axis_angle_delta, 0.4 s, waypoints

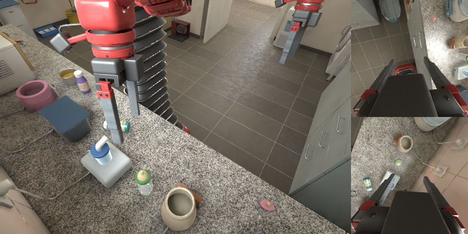R 495 -611 419, 16 -19 -97, 44 -86 24, 80. L 679 -65 388, 14 -18 -97, -13 -98 17, 80. Camera 705 -738 703, -38 53 -76, 79 61 3

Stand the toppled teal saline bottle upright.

right position: 0.0 0.0 0.8; gripper: 8.0
left position: 0.0 0.0 0.7
